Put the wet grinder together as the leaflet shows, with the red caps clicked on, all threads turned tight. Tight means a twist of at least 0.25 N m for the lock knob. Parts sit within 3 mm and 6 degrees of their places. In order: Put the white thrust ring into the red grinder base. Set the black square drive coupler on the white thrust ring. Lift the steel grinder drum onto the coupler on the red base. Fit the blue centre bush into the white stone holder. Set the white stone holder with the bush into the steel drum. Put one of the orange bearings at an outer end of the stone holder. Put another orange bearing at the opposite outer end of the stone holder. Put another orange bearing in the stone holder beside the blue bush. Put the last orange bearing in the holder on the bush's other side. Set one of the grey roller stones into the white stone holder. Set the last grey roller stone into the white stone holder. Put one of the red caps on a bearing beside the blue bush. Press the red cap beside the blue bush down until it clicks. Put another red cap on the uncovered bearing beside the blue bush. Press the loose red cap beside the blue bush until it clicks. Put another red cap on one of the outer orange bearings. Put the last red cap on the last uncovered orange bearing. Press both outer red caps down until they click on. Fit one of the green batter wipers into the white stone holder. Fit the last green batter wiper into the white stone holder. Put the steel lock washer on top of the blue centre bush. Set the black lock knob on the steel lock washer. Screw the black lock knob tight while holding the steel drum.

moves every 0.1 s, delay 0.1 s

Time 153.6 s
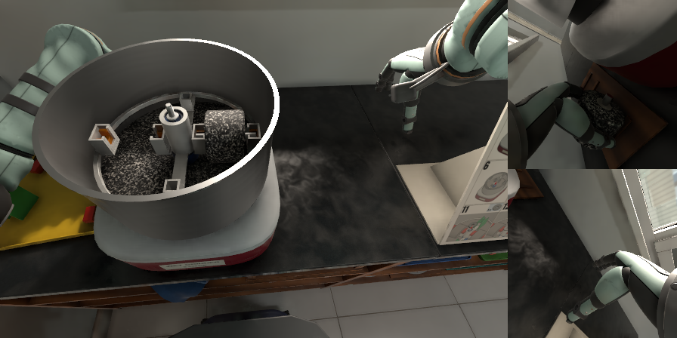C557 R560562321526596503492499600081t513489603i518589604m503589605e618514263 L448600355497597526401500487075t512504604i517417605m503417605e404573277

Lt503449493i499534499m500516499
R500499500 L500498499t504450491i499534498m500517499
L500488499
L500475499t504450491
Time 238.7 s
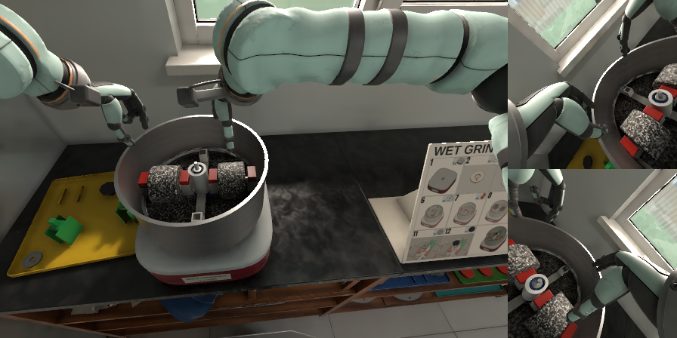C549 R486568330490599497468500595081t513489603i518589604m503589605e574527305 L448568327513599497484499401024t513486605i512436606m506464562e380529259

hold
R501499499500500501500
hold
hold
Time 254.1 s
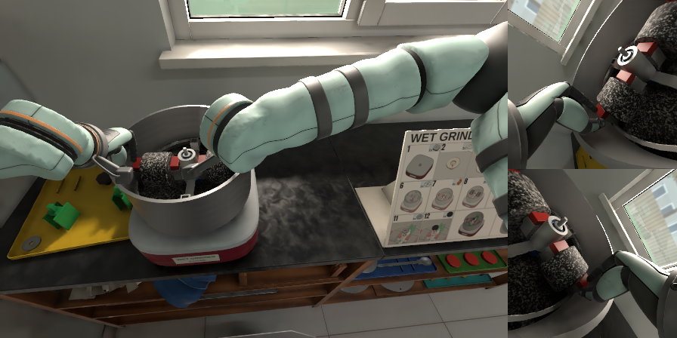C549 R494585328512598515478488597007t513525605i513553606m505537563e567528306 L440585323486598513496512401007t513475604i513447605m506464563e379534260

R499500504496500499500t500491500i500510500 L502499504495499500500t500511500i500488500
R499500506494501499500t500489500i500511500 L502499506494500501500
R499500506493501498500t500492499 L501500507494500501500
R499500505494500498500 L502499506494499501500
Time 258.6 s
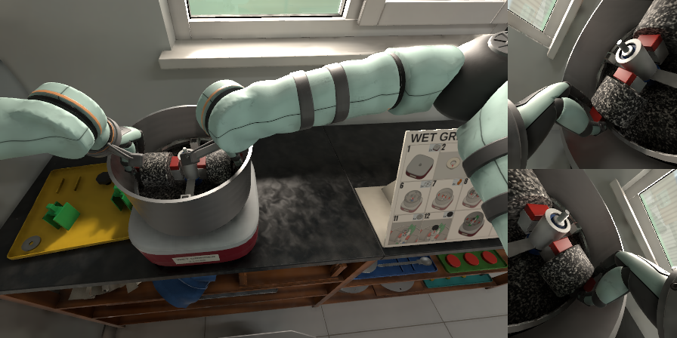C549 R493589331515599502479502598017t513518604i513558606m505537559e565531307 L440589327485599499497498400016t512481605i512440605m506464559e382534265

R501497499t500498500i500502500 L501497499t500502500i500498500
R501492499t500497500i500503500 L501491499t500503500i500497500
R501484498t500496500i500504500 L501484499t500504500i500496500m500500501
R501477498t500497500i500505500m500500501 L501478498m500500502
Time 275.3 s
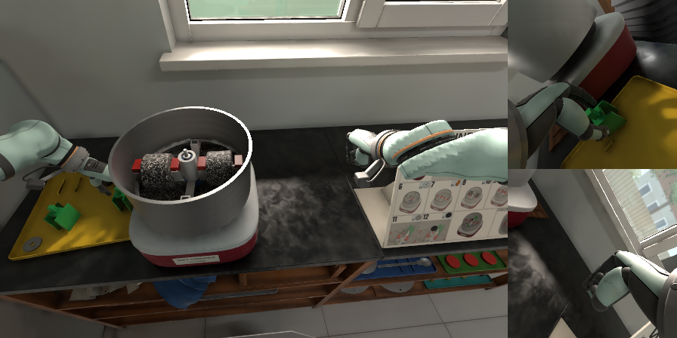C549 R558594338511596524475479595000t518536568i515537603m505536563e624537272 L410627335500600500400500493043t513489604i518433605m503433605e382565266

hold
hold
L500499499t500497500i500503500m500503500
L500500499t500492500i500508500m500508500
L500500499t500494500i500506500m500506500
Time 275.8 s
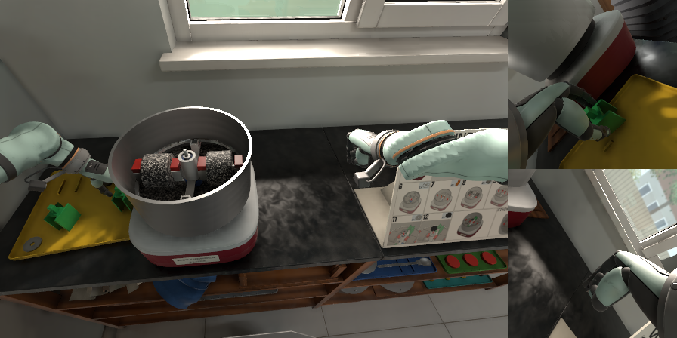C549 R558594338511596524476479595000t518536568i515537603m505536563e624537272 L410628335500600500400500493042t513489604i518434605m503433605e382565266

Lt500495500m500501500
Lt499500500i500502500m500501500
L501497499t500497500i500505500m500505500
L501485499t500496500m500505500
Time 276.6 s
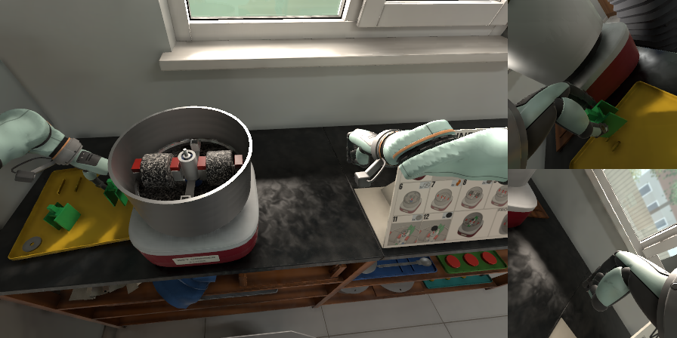C549 R558594338511596524476479595000t518536568i515537603m505536563e624536271 L411613334500600500400500493029t513483605i518442605m503441605e379554264

L509435495t501483496e499471498
L509436495i499512497m500506498
L509436495
L513437493t502484496
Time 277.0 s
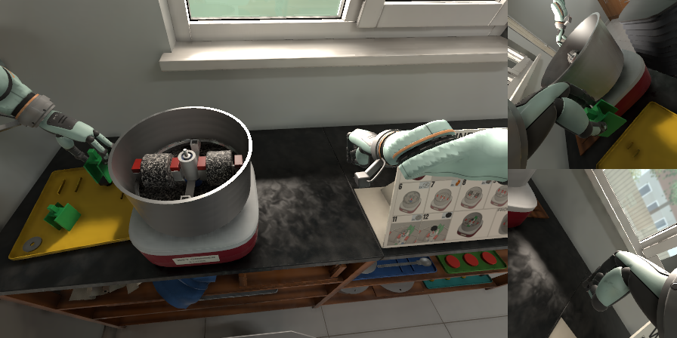C549 R558594338511596524476479595000t518536568i515537603m505536563e624537272 L414589333500600500400500493027t512481604i518442605m503441605e378545263

L519440490
L523451488e504490502
L526463486e503498503
L535478482
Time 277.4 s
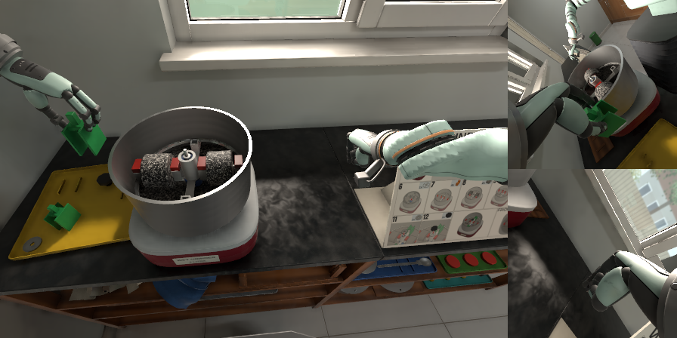C549 R558594338511596524476479595000t518536568i515537603m505536563e624537272 L421564330499600500400499493027t513481604i517442605m503441605e379536263

L545491478
L552499474
L556504472
L556513473
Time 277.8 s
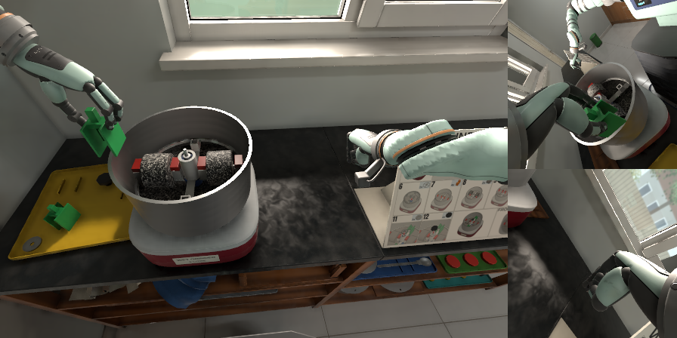C549 R558594338511596524476479595000t518536568i515537603m505536563e624536272 L440558321499600500400499493027t513481604i517442605m503441605e380535263

L553522474
L544529478
L533533483
L519531489
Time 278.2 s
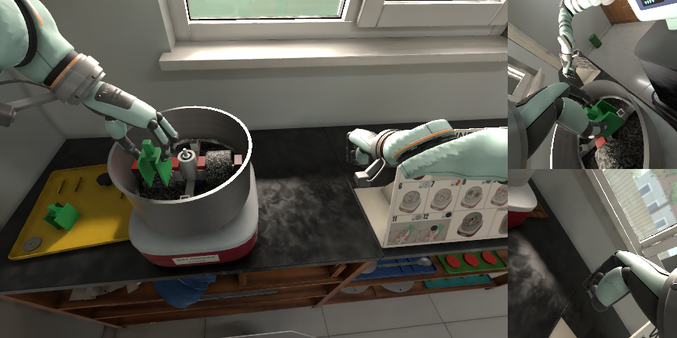C549 R558594338511596524476479595000t518536568i515537603m505536563e623537272 L462567310499600500400499493027t513481604i517442605m503441605e383538268

L509526494
L503514497
hold
L500500499
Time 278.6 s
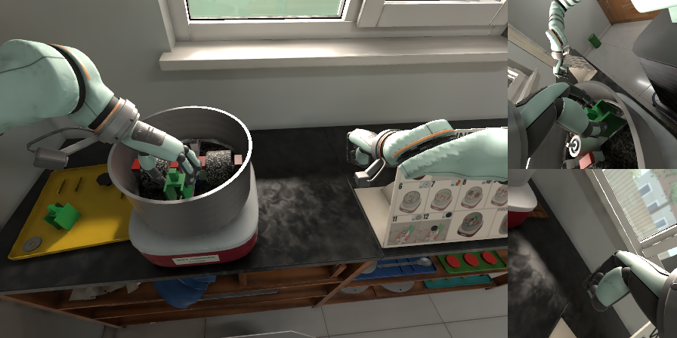C549 R558594338511596524476479595000t518536568i515537603m505536563e624536272 L468578308500600500400500493027t513481604i517442605m503441605e384544270

hold
hold
hold
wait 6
L501508499501499500500
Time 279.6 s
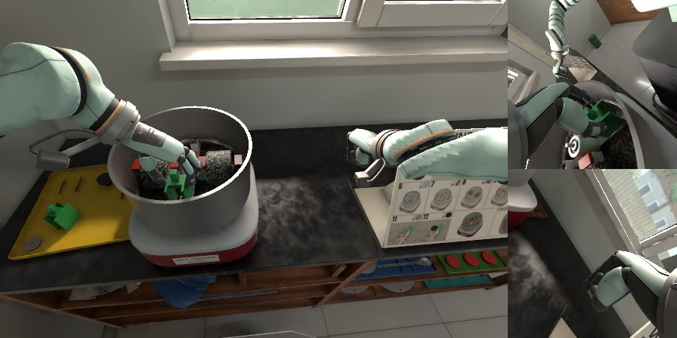C549 R558594338511596524476479595000t518536568i515537603m505536563e624537272 L468579308500600500400500493027t513481604i517442605m503441605e383544270

L501516499502499500500
L501515499502499499500
L500510499
L499504499t500483496
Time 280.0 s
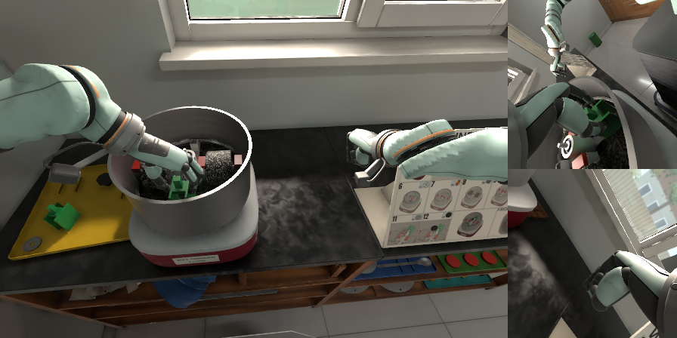C549 R558594338511596524476479595000t518536568i515537603m505536563e624536272 L468584308500600502400500491027t513481604i517442605m503441605e383547270

L500501499
hold
hold
hold
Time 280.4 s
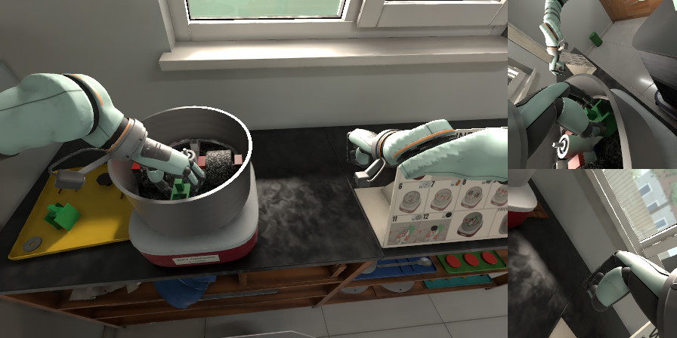C549 R558594338511596524476479595000t518536568i515537603m505536563e624537272 L468586308501600502400501491027t512481604i517442605m503441605e383548270

L499505499
L500511499
L501509499500499500500e502502502
L501504499500498500500
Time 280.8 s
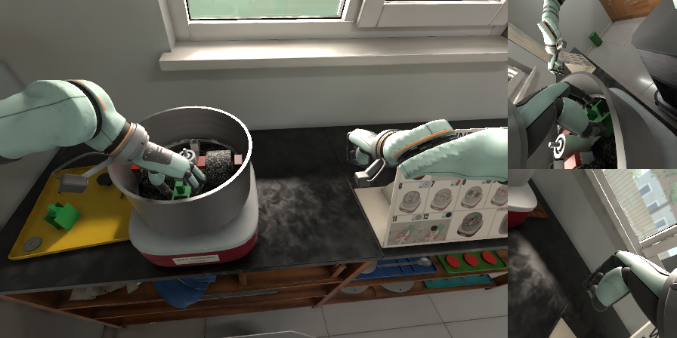C549 R558594338511596524476479595000t518536568i515537603m505536563e624537272 L468588308501600502400501491027t512481604i517442605m503441605e383549270

L501501499
L501502499
hold
hold
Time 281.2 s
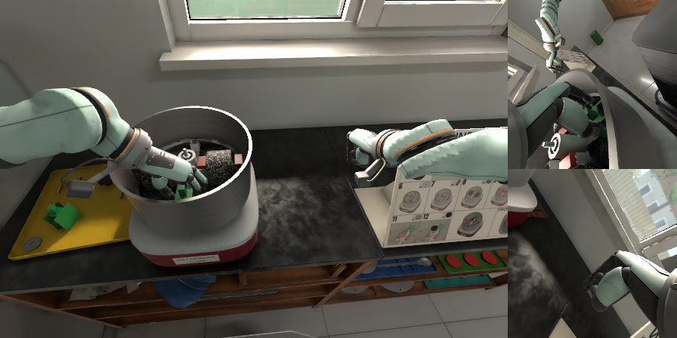C549 R558594338511596524476479595000t518536568i515537603m505536563e624536272 L469590308500600502401501490027t512482604i517442605m503441605e383549270

hold
hold
hold
L500501499t501489497i500507498m500503499
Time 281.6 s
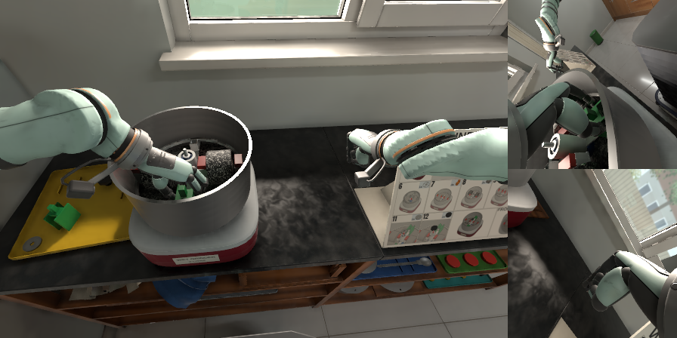C549 R558594338511596524476479595000t518536568i515537603m505536563e624537272 L469590308500600502401501490027t512482604i517442605m503441605e383549270

L500502499t500497500i500502500m500501500
Lt500501500i500499500m500499500
Lt500501500i500498500m500498500
Lt500501500i500498500m500497500
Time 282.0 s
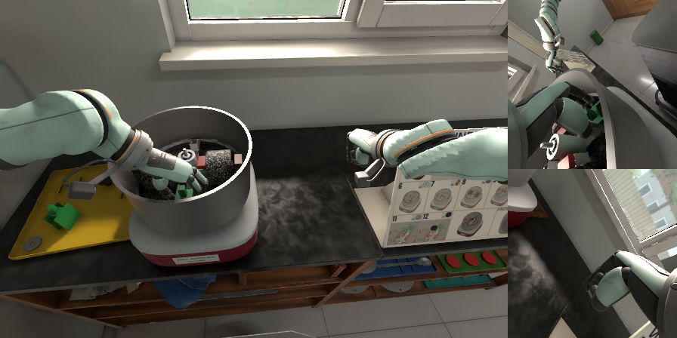C549 R558594338511596524476479595000t518536568i515537603m505536563e624537272 L469591308500600502401501490030t512484605i518441605m503441605e383549270

L499497499t500502500i500497500m500497500
L499487499t500506500i500493500m500494500
L499475499t501505500i500493500
L495466499t501503500
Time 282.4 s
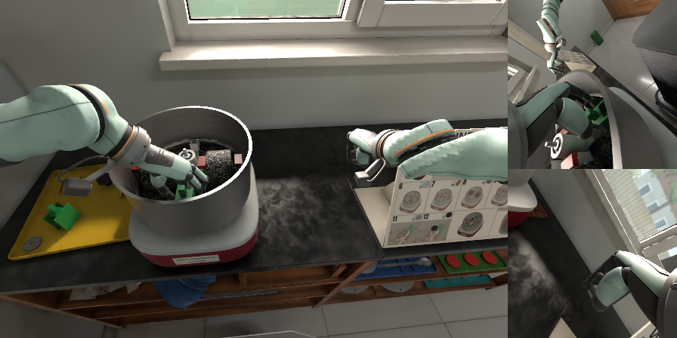C549 R558594338511596524476479595000t518536568i515537603m505536563e624536272 L469588308501600502401501490038t512487605i518436605m503436605e383548270

L489462500m500498500
L475465502501501501500
L460473504502503501500
L449483506502504500500
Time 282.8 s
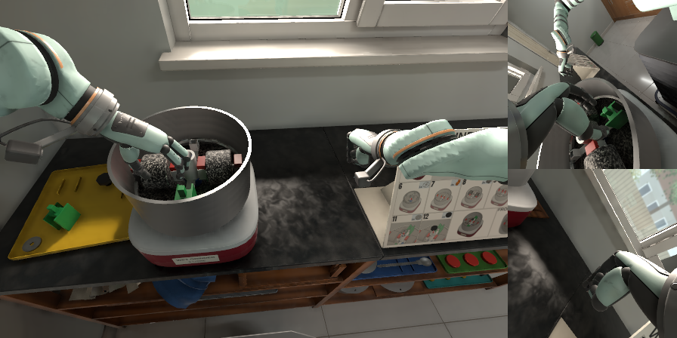C549 R558594338511596524476479595000t518536568i515537603m505536563e623536272 L460573309500600503400500491043t513489604i518433605m503433605e380541266

L443492507502504500500
L440497507502503500500
L440500507502503501500
L444504506502504501500
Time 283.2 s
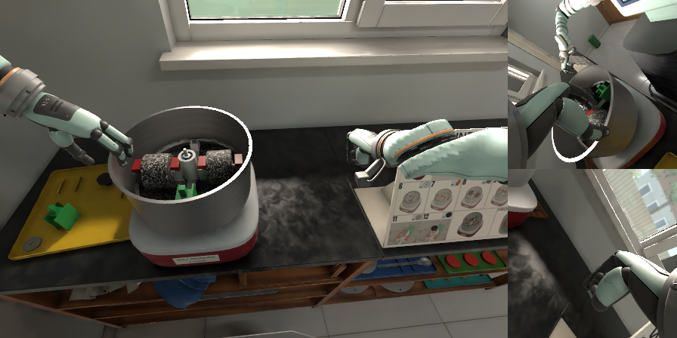C549 R558594338511596524475479595000t518536568i515537603m505536563e624537272 L436570312501600507400501496043t513489604i518433605m503433605e374539253

L449509505501504501500
L453521505501503501500
L456533505502502501500e497506493
L457540505502502501500
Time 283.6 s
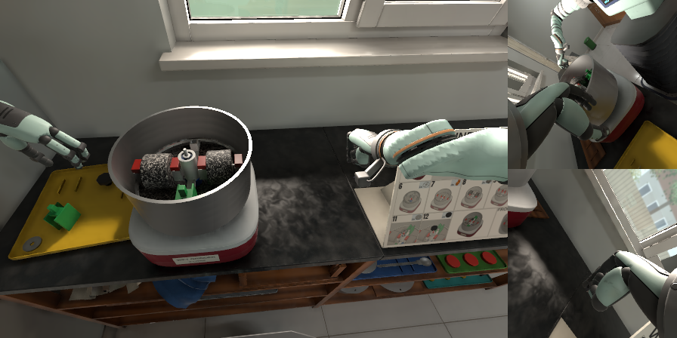C549 R558594338511596524475479595000t518536568i515537603m505536563e624536272 L414576315501600509400501501043t513489604i518433605m503433605e371540246

L458541505502503502500
L458541504501503502500
L458542504501502501500
L458542504502502501500
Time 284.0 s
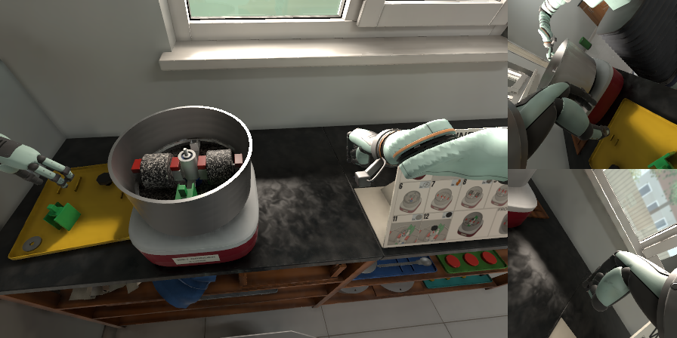C549 R558594338511596524475479595000t518536568i515537603m505536563e624536272 L395595317501599511400501506043t513489604i518433605m503433605e370545244

L459541504502503501500
L464540504
L471539503501502501500e508533515
L482533501e508532511
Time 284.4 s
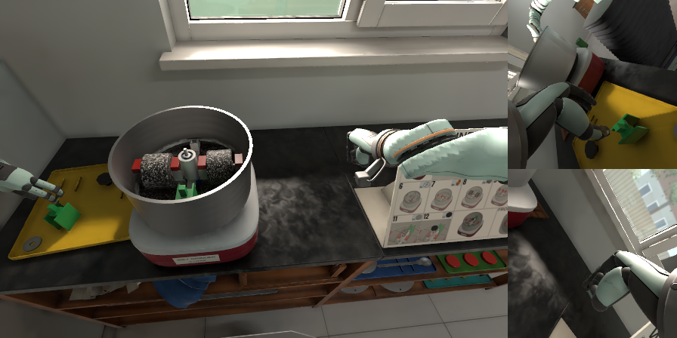C549 R558594338511596524475479595000t518536568i515537603m505536563e624536272 L379613320502599513400501509043t513489604i518433605m503433605e372555249

L493525499e506524506
L499513499e504514503
L501504499e502508502
hold
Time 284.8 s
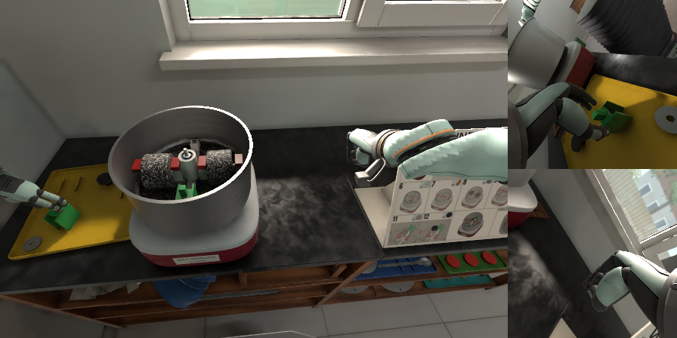C549 R558594338511596524475479595000t518536568i515537603m505536563e624536272 L375622320502599514400500510043t513489604i518433605m503433605e374566252

hold
hold
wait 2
L502502499
L502507498501499500500
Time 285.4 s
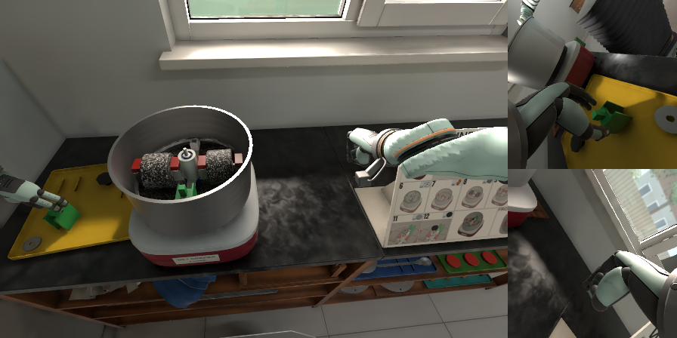C549 R558593338511596524476479595000t518536568i515537603m505536563e624536272 L375622320501599514400500510043t513489604i518433605m503433605e374566251

L501510498
L501510498
L501506499
hold
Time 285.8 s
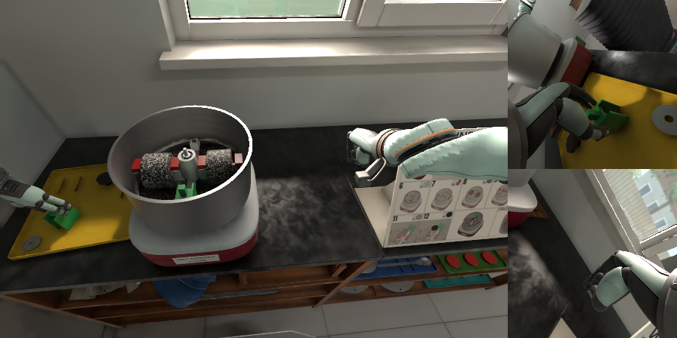C549 R558593338511596524475479595000t518536568i515537603m505536563e624536272 L376626320501599514400500509043t513489604i518433605m503433605e374569251

hold
hold
L501499499t500494500i500506500m501505500
L500500499t500488500i500511500m501511500
L500500499t500496500i500502500m500501500
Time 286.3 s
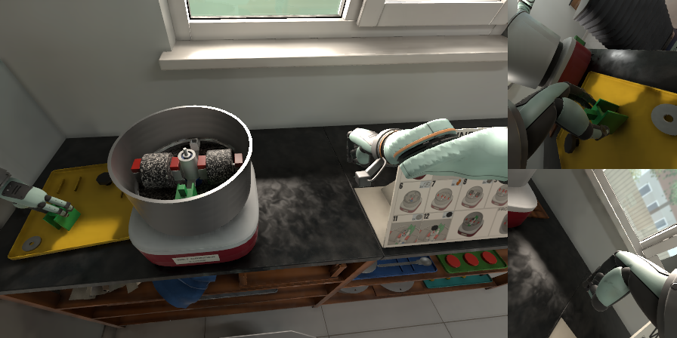C549 R558593338511596524475479595000t518536568i515537603m505536563e624536272 L376627320501599514400500509038t513486605i518436605m503435605e374569251

Lt501491499i500505499m500502500
Lt500497499m500501500
L502496499t501491498i500509498m500505499
L507487501500499500500t501486497i500512498m500506499
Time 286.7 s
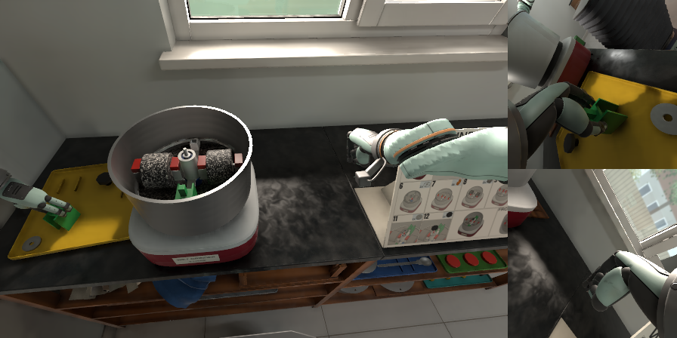C549 R558593338511596524476479595000t518536568i515537603m505536563e624536272 L376628320501599514400500509029t513481604i518440605m504439605e374569251

L514475503t501484496
L524462507500499500500m500505499
L532452510500498500500
L536448510500498500500i499511497
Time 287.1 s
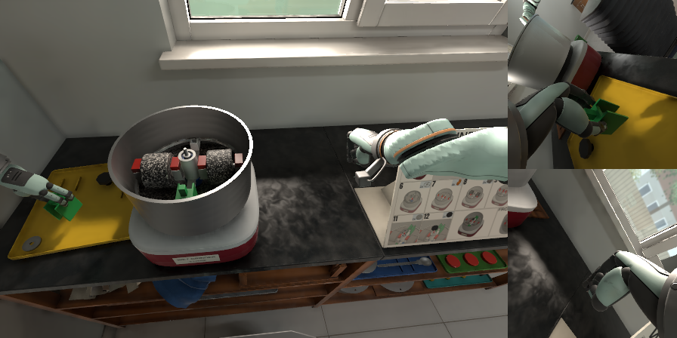C549 R558593338511596524475479595000t518536568i515537603m505536563e624536272 L383616322500599514400499507027t513480604i518441605m503440605e373565250

L537447510500498499500
L537448511500498499500
L537448511500498499500
L537448511500498499500
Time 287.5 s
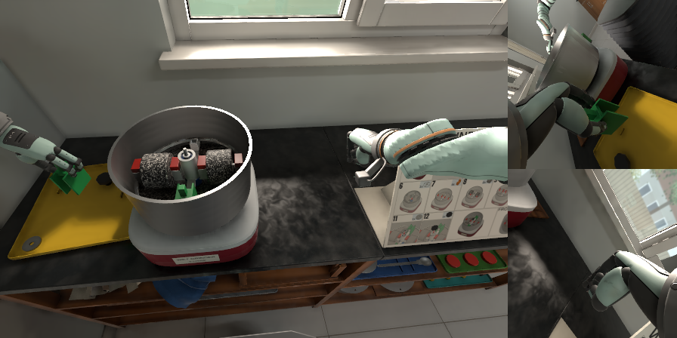C549 R558593338511596524476479595000t518536568i515537603m505536563e624536272 L399593328500599514400499504027t512480604i518441605m503440605e373556252

L537447511500498500500
L537447511500498500500e513479522
L537449511501498499500e515479523
L535456511501498499500e516482522
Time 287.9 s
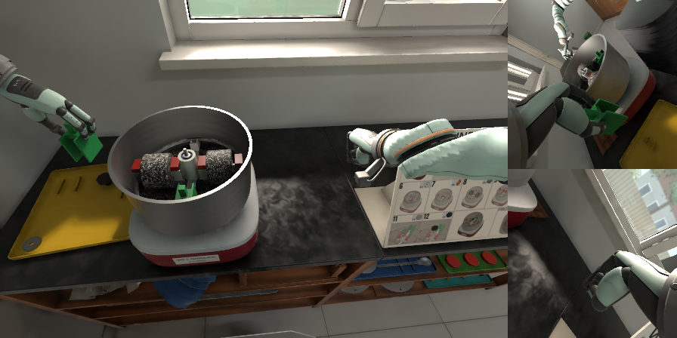C549 R558594338511596524476479595000t518536568i515537603m505536563e624537272 L415571333499599514400499501027t512480604i518441605m503440605e377548261

L536465511500498499500
L543478513500497500500
L550490515501497500500
L556497517501497499500
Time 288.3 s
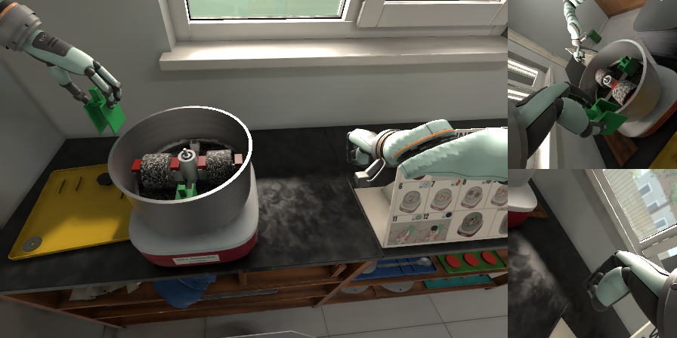C549 R558594338511596524476479595000t518536568i515537603m505536563e624536272 L433558339499599514400499497027t512480604i518441605m503440605e385541271

L557501518500496499500
L550506515501497500500
L541514512501498500500
L530529508501498499500
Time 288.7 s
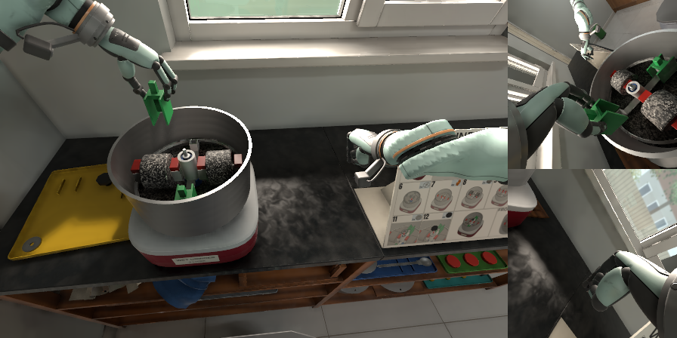C549 R558594338511596524476479595000t518536568i515537603m505536563e623536271 L455560347498599514400499492027t512480604i518441605m503440605e396541282

L520541506
L511538503
L506528501
L502515499500499500500
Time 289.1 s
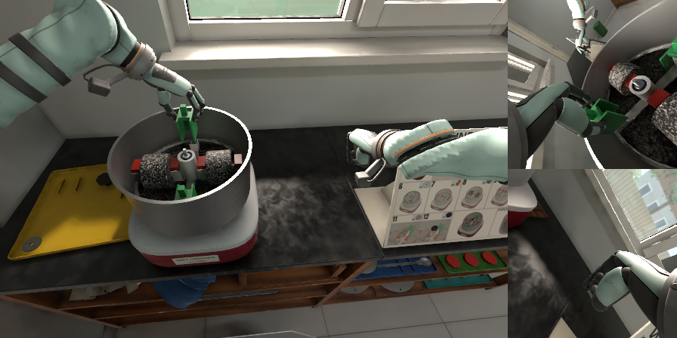C549 R558594338511596524476479595000t518536568i515537603m505536563e624536271 L464576350499599514400500491027t512480604i518441605m503440605e401550286

hold
hold
L500498499
hold
hold
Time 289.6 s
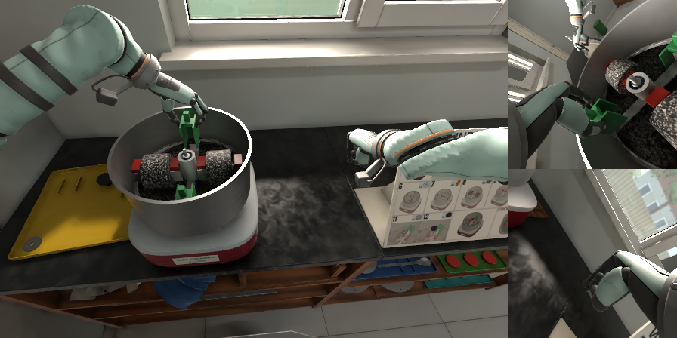C549 R558594338511596524476479595000t518536568i515537603m505536563e624536272 L464578350498599514401500490027t512480604i518441605m503440605e401552286

hold
hold
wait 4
L499508499501500499500
L499516499502499498500
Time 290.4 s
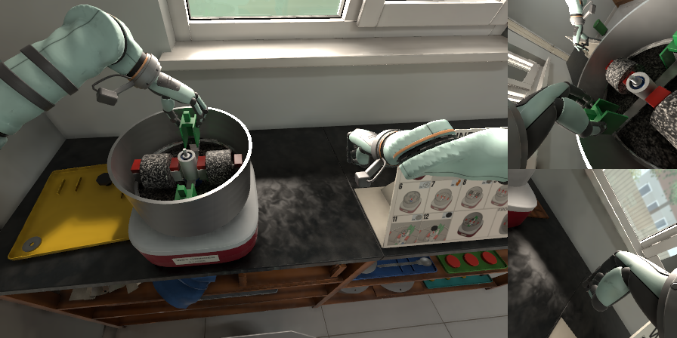C549 R558594338511596524476479595000t518536568i515537603m505536563e624536272 L464579350499599514400500490027t512480604i518441605m503440605e401552286

L499515499
L499510499
hold
L500501499
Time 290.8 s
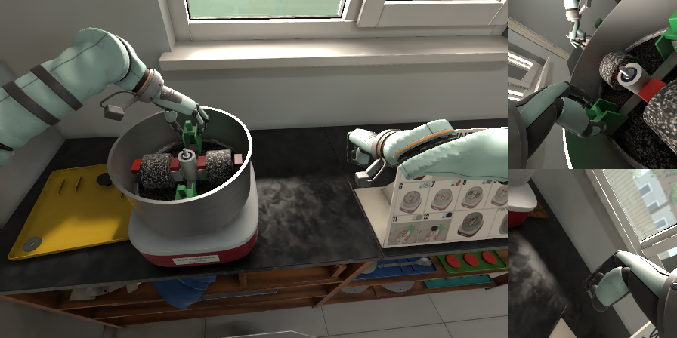C549 R558594338511596524476479595000t518536568i515537603m505536563e624536271 L464585350500599516401502489027t512480604i518441605m503440605e400557285

hold
hold
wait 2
L500505499
L500511499
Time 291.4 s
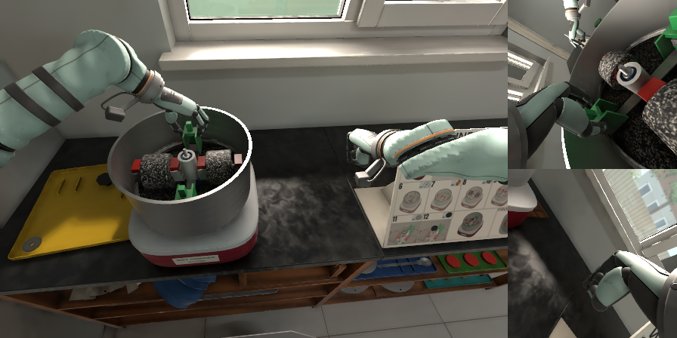C549 R558594338511596524476479595000t518536568i515537603m505536563e624536272 L464586350500599516401502489027t512480604i518441605m503440605e400558285

L499510498
L499506499
hold
Lt502485496m500506498
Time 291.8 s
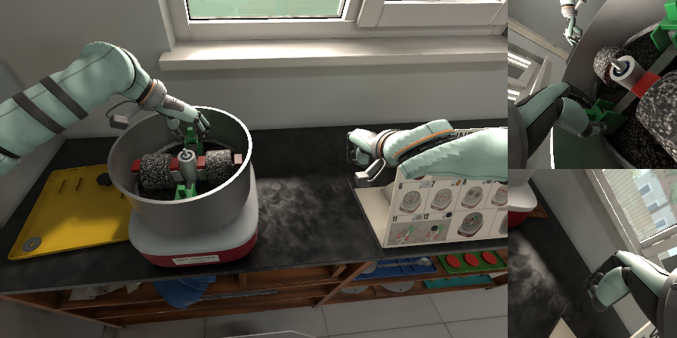C549 R558594338511596524476479595000t518536568i515537603m505536563e624536272 L464590350500599516401502489027t513480604i518441605m503440605e399560285

hold
hold
hold
hold
